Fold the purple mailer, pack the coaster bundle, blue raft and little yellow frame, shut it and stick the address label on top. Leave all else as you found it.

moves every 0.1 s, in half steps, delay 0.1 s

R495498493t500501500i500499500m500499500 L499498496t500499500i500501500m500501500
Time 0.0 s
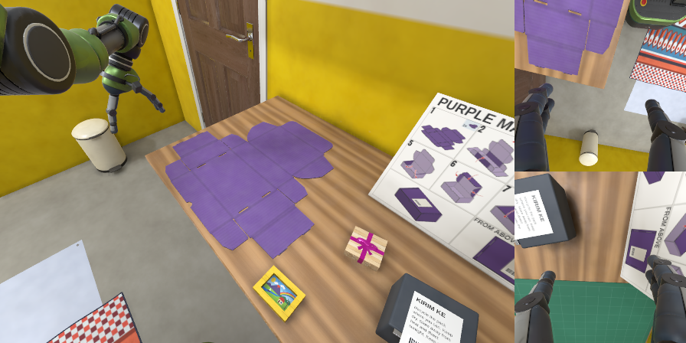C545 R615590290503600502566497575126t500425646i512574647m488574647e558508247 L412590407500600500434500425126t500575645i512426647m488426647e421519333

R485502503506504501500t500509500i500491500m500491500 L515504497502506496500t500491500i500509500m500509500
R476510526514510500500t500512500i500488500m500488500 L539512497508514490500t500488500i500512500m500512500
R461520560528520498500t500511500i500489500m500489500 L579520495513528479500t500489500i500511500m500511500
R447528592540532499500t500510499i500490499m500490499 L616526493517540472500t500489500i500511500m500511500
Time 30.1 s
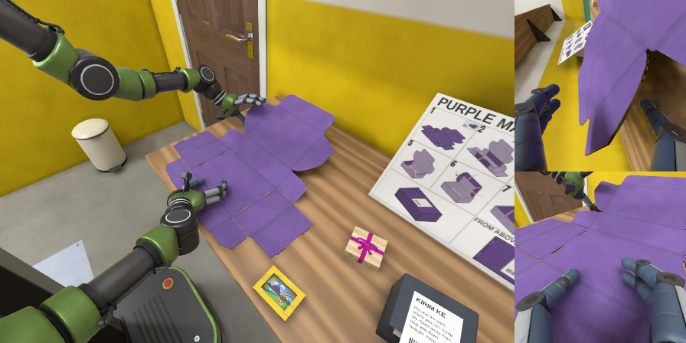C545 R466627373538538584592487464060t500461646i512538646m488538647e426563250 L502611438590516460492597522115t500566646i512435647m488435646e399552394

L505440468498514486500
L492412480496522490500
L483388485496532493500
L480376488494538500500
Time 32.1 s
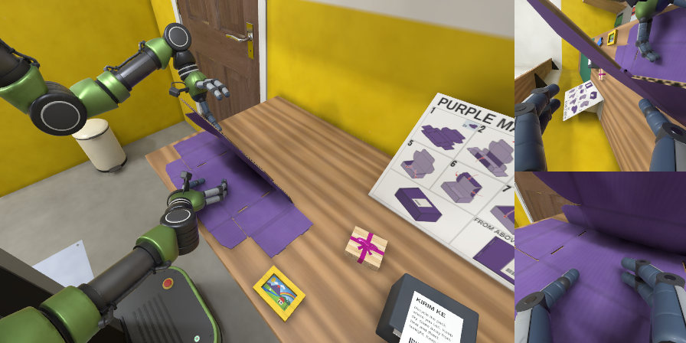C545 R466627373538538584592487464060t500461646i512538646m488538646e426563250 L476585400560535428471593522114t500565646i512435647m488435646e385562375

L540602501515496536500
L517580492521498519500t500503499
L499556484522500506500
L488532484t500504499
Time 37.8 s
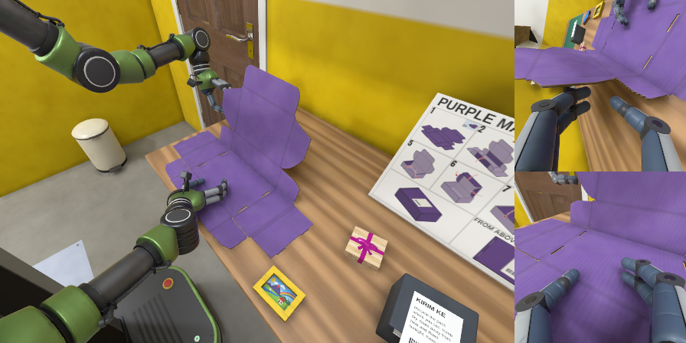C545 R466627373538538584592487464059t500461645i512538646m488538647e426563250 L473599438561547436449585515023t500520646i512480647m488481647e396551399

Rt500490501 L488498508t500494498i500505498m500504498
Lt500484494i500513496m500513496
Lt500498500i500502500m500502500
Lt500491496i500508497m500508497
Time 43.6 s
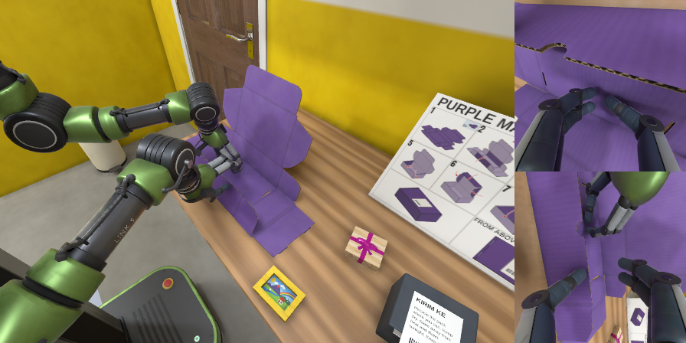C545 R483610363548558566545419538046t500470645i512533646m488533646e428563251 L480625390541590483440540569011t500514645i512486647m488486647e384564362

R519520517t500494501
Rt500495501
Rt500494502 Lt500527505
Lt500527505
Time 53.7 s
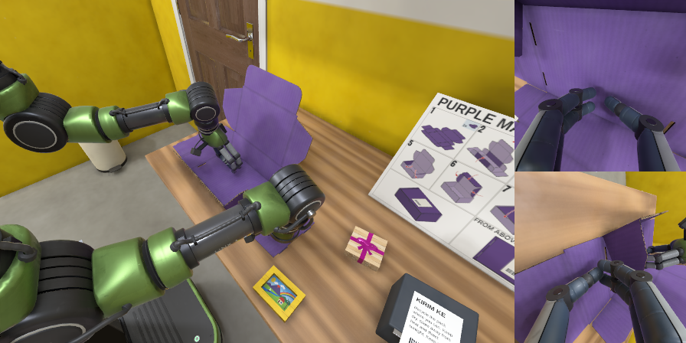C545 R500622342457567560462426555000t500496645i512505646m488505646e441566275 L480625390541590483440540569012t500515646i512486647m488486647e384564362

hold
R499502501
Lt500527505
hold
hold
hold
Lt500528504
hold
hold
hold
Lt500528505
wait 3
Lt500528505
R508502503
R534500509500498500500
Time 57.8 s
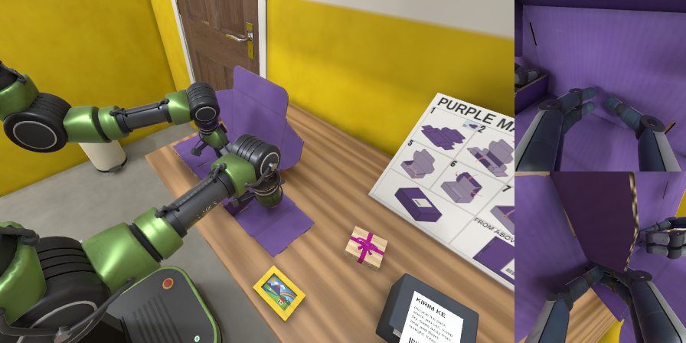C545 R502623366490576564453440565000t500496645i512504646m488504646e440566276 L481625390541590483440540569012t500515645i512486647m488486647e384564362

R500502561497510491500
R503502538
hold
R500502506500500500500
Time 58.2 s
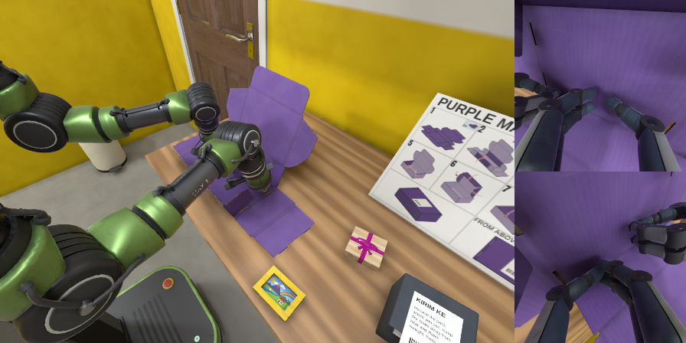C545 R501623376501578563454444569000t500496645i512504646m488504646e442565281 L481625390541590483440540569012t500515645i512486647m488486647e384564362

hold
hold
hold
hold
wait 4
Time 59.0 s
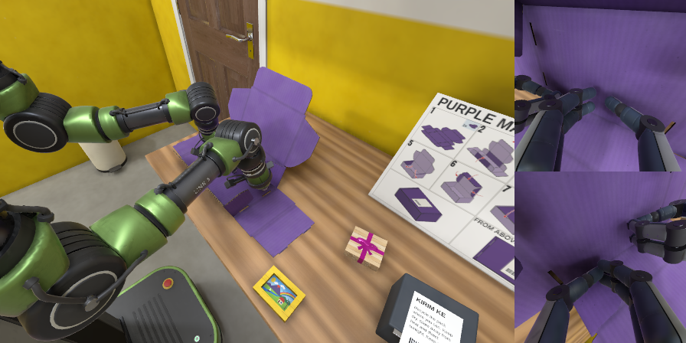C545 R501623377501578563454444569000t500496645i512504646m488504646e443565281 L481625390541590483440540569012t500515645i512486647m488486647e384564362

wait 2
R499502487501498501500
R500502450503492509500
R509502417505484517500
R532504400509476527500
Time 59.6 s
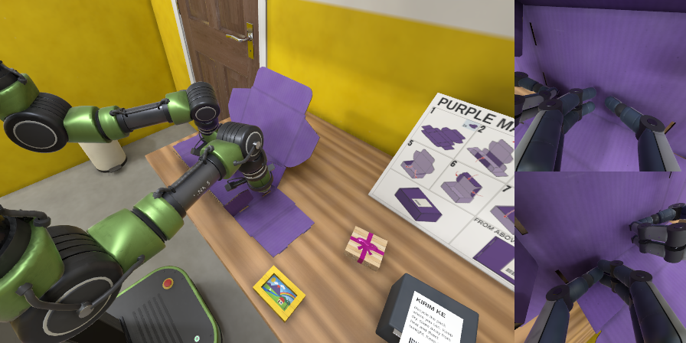C545 R501623373497577564454443568000t500496645i512504646m488504646e442566280 L481625390541590483440541569012t500515645i512486647m488486647e384564362

R559502402509470533500
R581498412509470533500 Lt500526505
R582492427506474527500
R556492452
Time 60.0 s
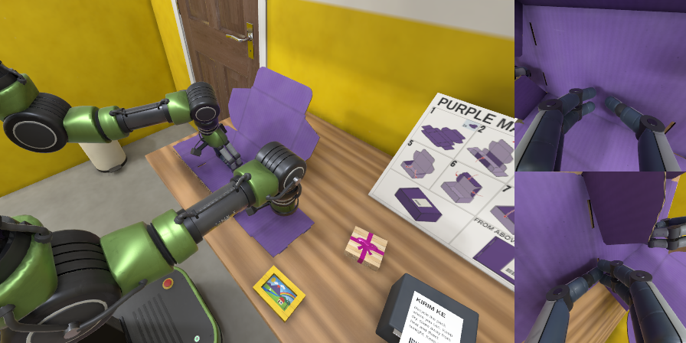C545 R510623358474571565455431557000t500496645i512504646m488504646e444566278 L481625390541590483440540569012t500515645i512486647m488486647e384564362

hold
R504498493499496501500
hold
R499502501
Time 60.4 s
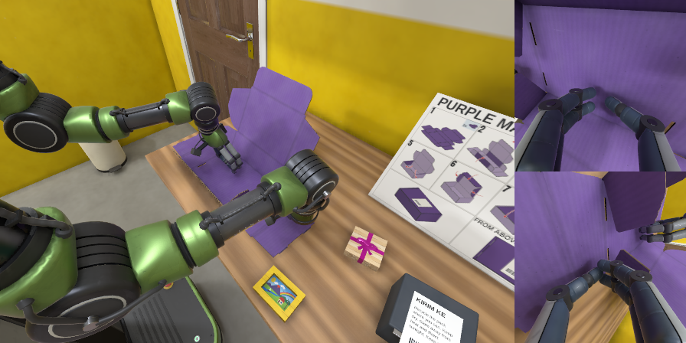C545 R515622353467569564456429554000t500496645i512504646m488504646e450565280 L481625390541590483440540569012t500515645i512486647m488486647e384564362

hold
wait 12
R500500500 L492520500t500522505i500501500m500501500
R503492494t500501500i500500499m500500499 L492500500t500502503i500505500m500505500
R504478490t500495500i500504500m500504500 L490478501t500498501
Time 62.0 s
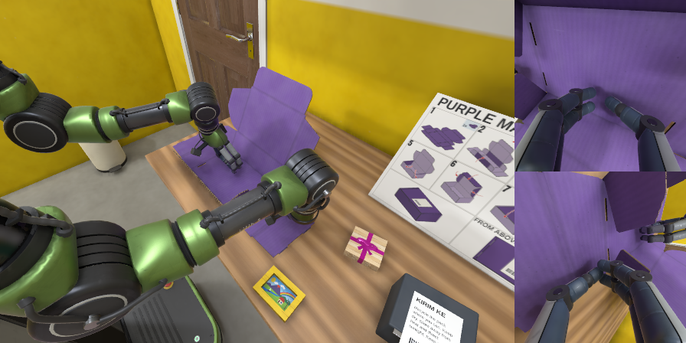C545 R515622353467569564455429554000t500496645i512504646m488504646e450565280 L481625390541590483440540569012t500515645i512486647m488486647e384564362

R485446490496504493500t500490500i500509500m500509500 L487460501497500500500t500496500i500506500m500505500
R455418496493506484500t500489501i500509501m500509501 L480444500496500498500t500492499i500506500m500505500
R425412516488508478500 L438432498487498495500i500506500m500505500
R407426541485508478500 L390426497480498491500t500494500m500505500
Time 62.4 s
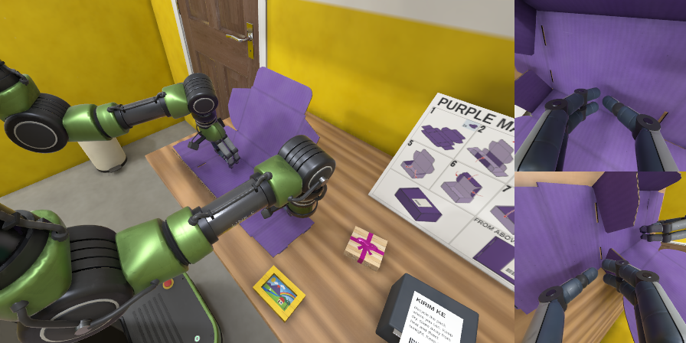C545 R512613352472573563453432557008t500487645i512512646m488512646e447565279 L479619391540590482439541568001t500510646i512493647m488492647e382565362

R405462571484506480500 L350428499475498491500t500496499i500504499m500503499
R411496593481504483500i500501500 L333436499473500489500t500487493i500511495m500510495
R424530603479502484500 L336454499476500492500t500480489i500516492m500516492
R435554603478502485500 L344476499479500492500t500475484i500521488m500520489
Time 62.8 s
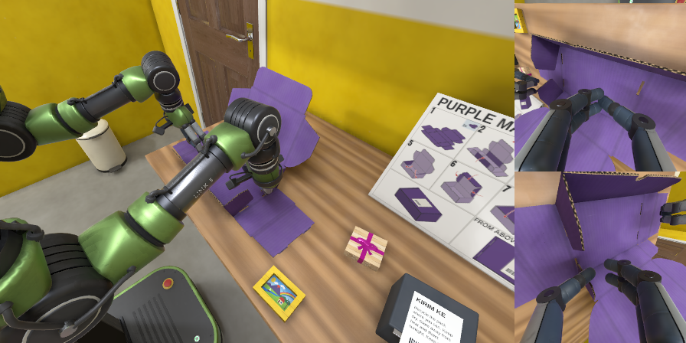C545 R498607363483581556448444565012t500485646i512514647m488514647e441566276 L456607391545584471441553561000t500504644i512497646m488497645e366566357

R447574595478502488500 L357506501480500494500t500482490i500515492m500514493
R456586581478502491500 L368534504479500492500t500490494i500509495m500508496
R470582553483502494500 L385564515479498492500t500497498i500503498m500503499
R482572528 L405584527479498490500t500503501i500498500m500498501
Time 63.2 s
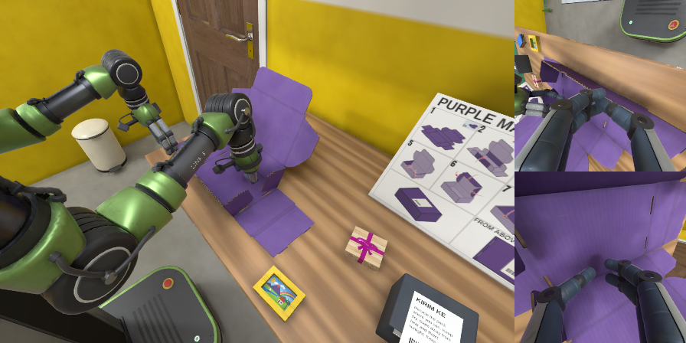C545 R490619378489589545446457572012t500485646i512514647m488514647e444565286 L433608391549578461444562554000t500502643i512499645m488498645e352564345

R493556507 L435594542479498487500
R497540500 L463592549481496485500i500499500
R497526497 L498574541486496488500
L518552524
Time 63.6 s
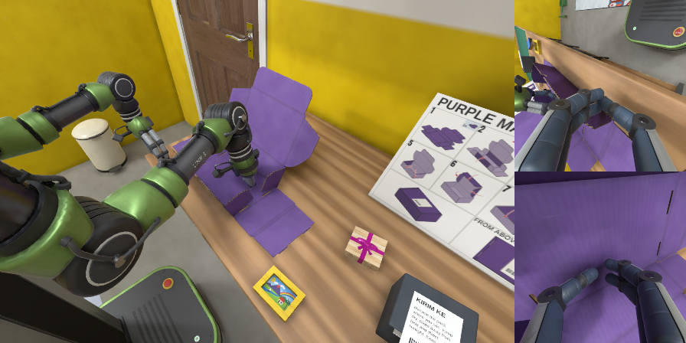C545 R489626380491590542446460574008t500489644i512514647m488514647e446564290 L424622397555569453448573545000t500504644i512497646m488496646e355563339

Rt500493503 L522528512
Rt500491504
Rt500489505
R494516500t500487505
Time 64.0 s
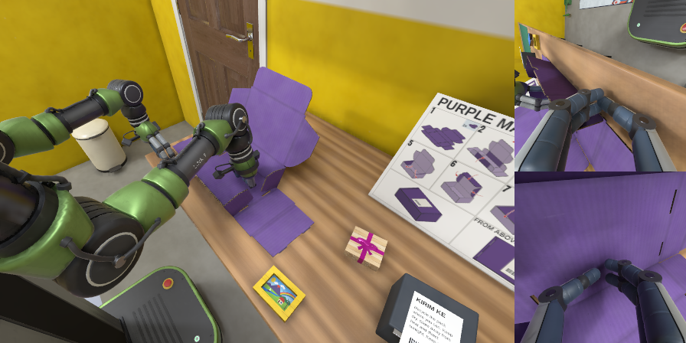C545 R489627380491590542446460574006t500491642i512514647m488514647e446564290 L427626400557567452449574543000t500504644i512497646m488496646e359565344

Rt500486506
Rt500485506
Rt500483506 L511496509500502500500
Rt500482507 L532486522
Rt500481507 L554480537500506500500
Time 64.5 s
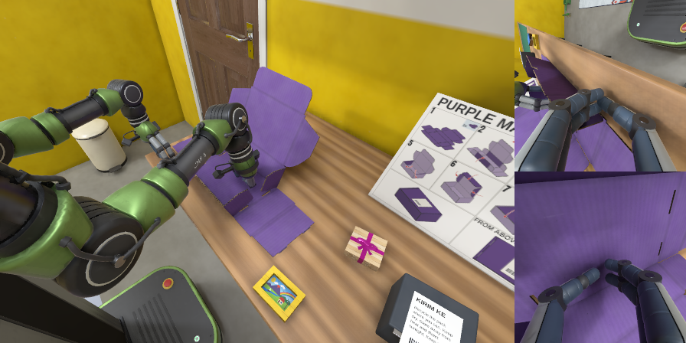C545 R489626380491590543446460574007t500490643i512514647m488514647e446564291 L427626400556567452449574544000t500504644i512497646m488496646e359565344

Rt500480507 L570484544500510500500
Rt500480506 L580492540500514500500t500501500
Rt500479506 L587498528499514501500
Rt500478506 L589500507496512501500
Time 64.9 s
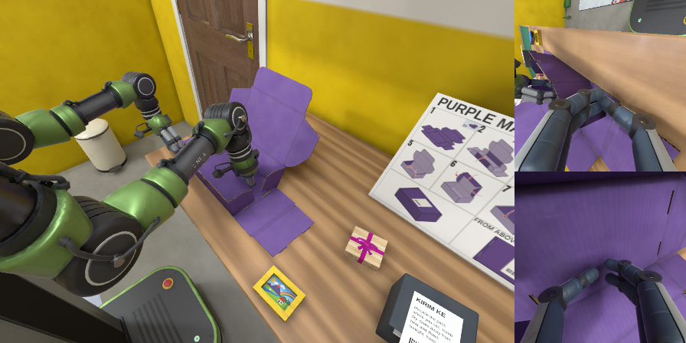C545 R489626381491590543446460574008t500489644i512514647m488514647e446564291 L436624406554567449451574546000t500505644i512497646m488497646e364566354

Rt500477506 L588500482491506505500
Rt500476507 L583500463487502510500
Rt500475507 L574500447486496514500
L560502435484494515500
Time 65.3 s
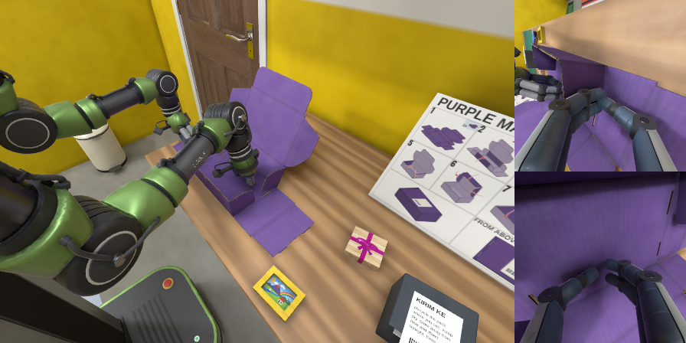C545 R489626381491590542446460574009t500488644i512514647m488514647e446564291 L451623405550566444451575545000t500505644i512497646m488497646e372566363

Rt500474506 L543502426484492512500
L523504423486492511500
Rt500473506 L506502428490492507500
L494502445494496506500
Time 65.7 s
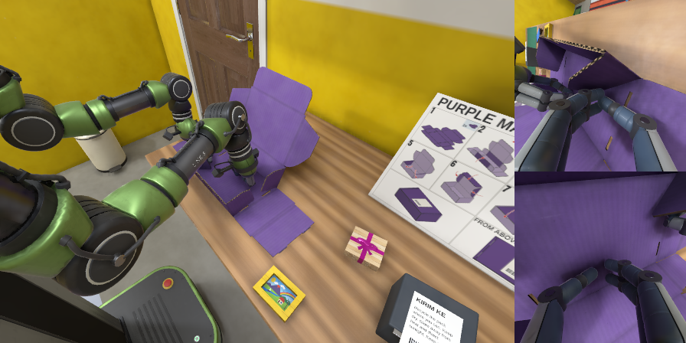C545 R489626381491590543446460574009t500488645i512514647m488514647e446564291 L459623394547565441444574537000t500505644i512497645m488497646e375565364

Rt500472506
Rt500471506 L498502486
L499504496497500500500
Rt500470505
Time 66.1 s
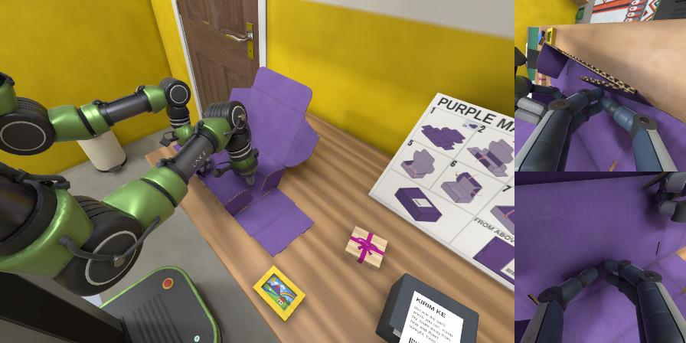C545 R489626381491590543446460573010t500487645i512514647m488514647e446564291 L458623387547565440442574534000t500505644i512497645m488497646e372566361

hold
Rt500469505 Lm500501500
hold
Rt500469505
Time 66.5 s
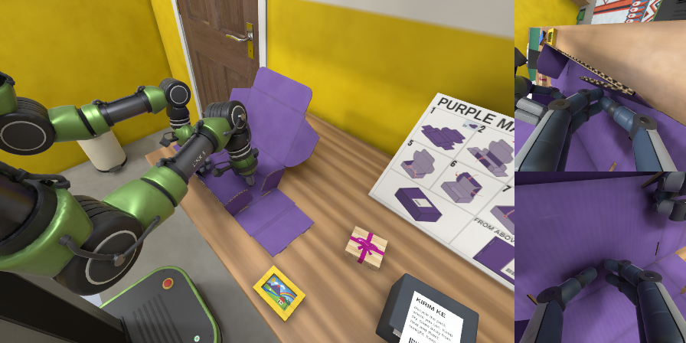C545 R489625381491590543446459573011t500486645i512514647m488514647e446564291 L458624387547564439442574534000t500505644i512497646m488497646e372566361

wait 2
Rt500469505 Lt500499500
Li500501500
hold
L502500517504502499500
L504500554507504496500
L492500585513508490500
Rt500468505 L469500598517510486500
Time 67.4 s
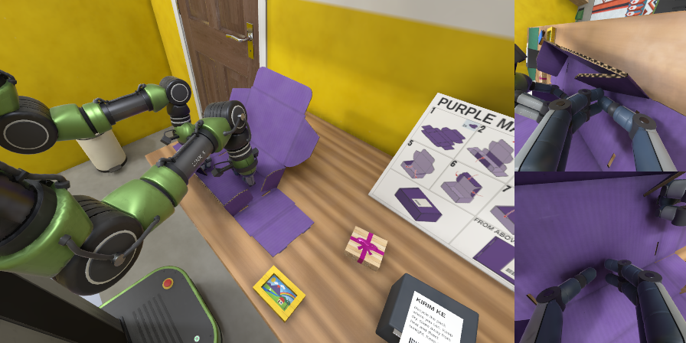C545 R489625381491590543446459573011t500486645i512514647m488514647e446564291 L458623391547565440443574536000t500505644i512497646m488497646e373566362

L440500593520508484500
L420494584519506485500
L426492565514502489500
L452494540
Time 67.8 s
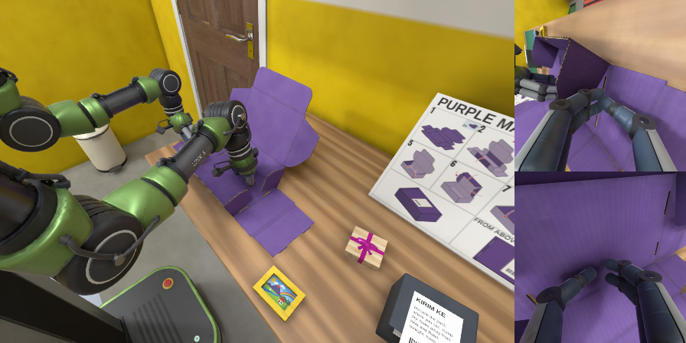C545 R489625381491590543446459573012t500485645i512514647m488514647e446564291 L449623407550566444452575546000t500505644i512497646m488497646e372566364

hold
hold
hold
hold
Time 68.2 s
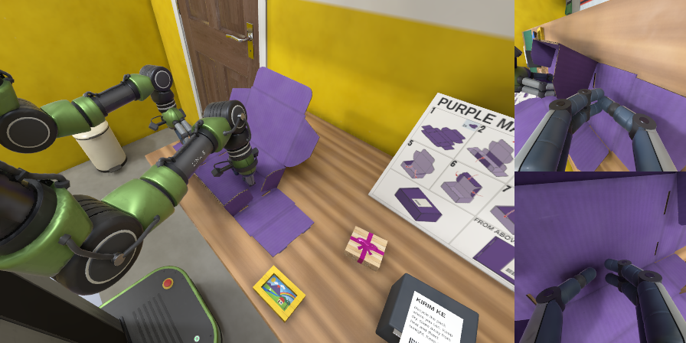C545 R489625381491590543446459573012t500485645i512514647m488514647e446564291 L445622410551567446453575547000t500505644i512497646m488497646e370566362

hold
hold
L503502497
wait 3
Rt500468505 L512500524500502500500
L526498553501504501500
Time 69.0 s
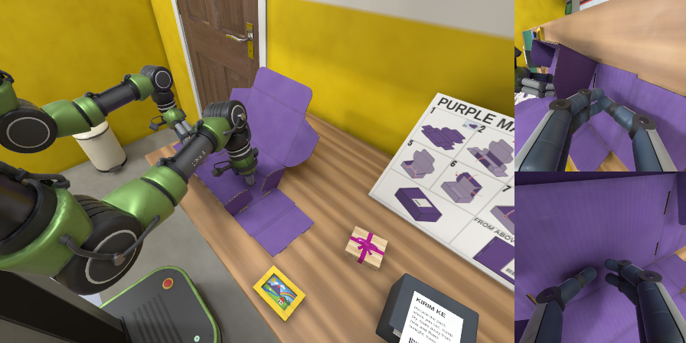C545 R489625381491590543446459573012t500485645i512514647m488514647e446564291 L445622410551567446453575547000t500505644i512497646m488497646e370566362

L544498596501508501500
L558500627500510503500
L566504642500510500500
L569508636500510500500
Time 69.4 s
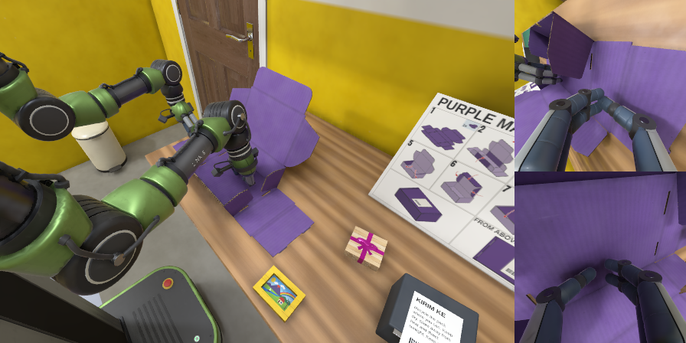C545 R489625381491590543446459573012t500485645i512514647m488514647e446564291 L450622422549567444455574549000t500505644i512497646m488497646e379564374

L578516605500512497500
L583520570499514496500
L576520525499514496500
L562518490500512497500
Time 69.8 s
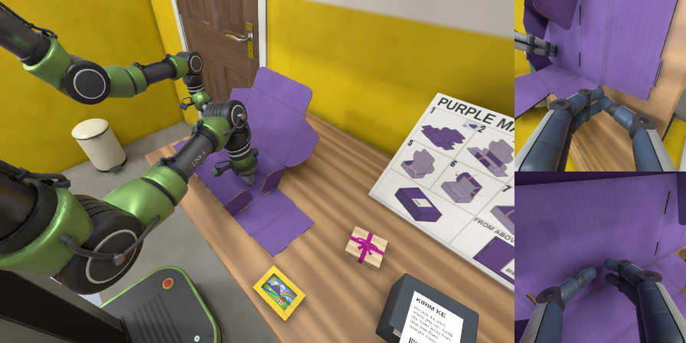C545 R489625381491590543446460574012t500485645i512514647m488514647e446564291 L462624442546565440459576551000t500505644i512497646m488497646e394553396

L546518467
L532516461
L505498456501500499500
L479480451503496497500
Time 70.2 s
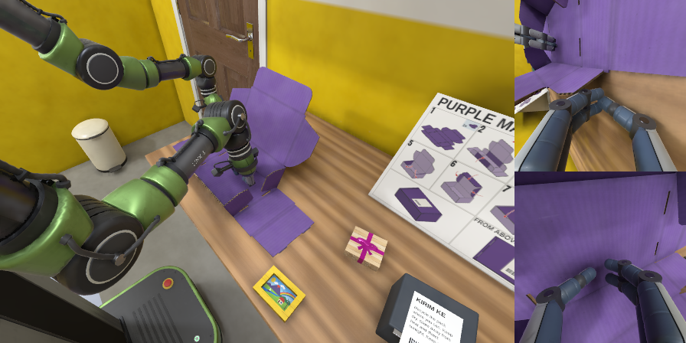C545 R489625381491590543446459573012t500485645i512514647m488514647e446564291 L471627440543564437463577553000t500505644i512497646m488497646e401548400

Rt500467505 L453476439506488497500
L442482431510480496500i500501500
L445492419514474495500
L458496410517470495500
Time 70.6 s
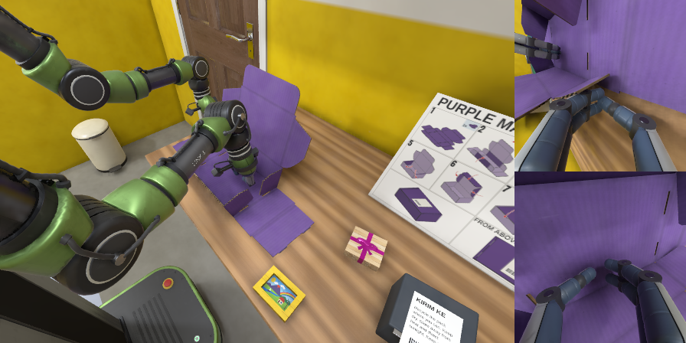C545 R489625381491590543446459573012t500485645i512514647m488514647e446564291 L466624431547566441461575553000t500505644i512497646m488497646e391558387

L481498402523468495500
L502500401527468496500
L526500406531468498500
L545500413533470499500
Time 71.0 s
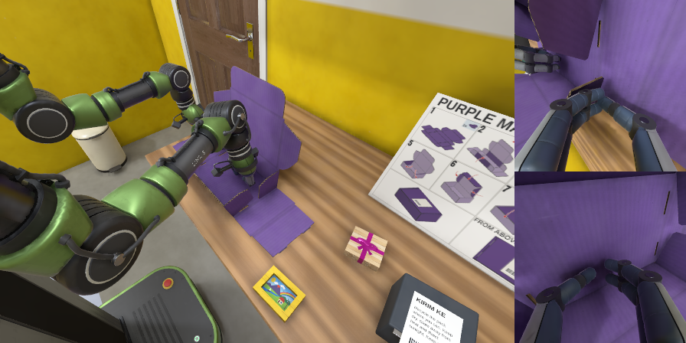C545 R489625381491590543446459573012t500485645i512514647m488514647e446564291 L462623417558571459454570555000t500505644i512497646m488497646e376565367

L561498425531474501500
L572500440528478504500
L574500465521482502500
L567502483
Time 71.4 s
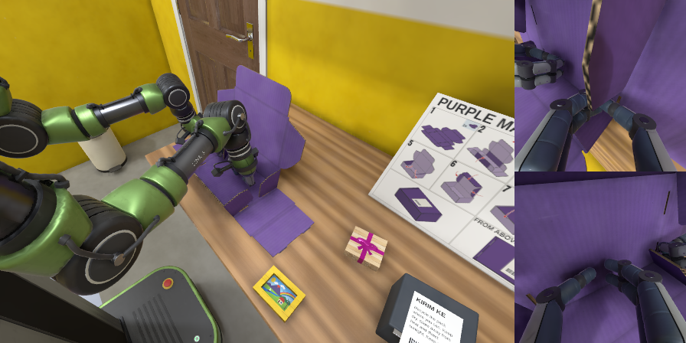C545 R489625381491590543446459573012t500485645i512514647m488514647e446564291 L470623405562577481444559558000t500505644i512497646m488497646e370566360

L547502494506494500500
L526502498
L510502499
hold
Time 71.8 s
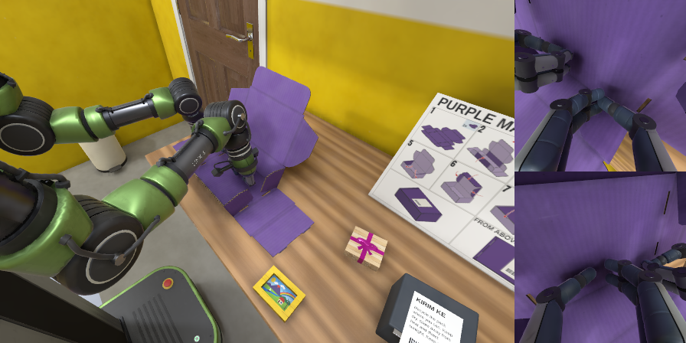C545 R489625381491590543446459573012t500485645i512514647m488514647e446564291 L479623403562578489441555559000t500505644i512497646m488497646e375565361

Lt500500499
hold
hold
Lt500499500
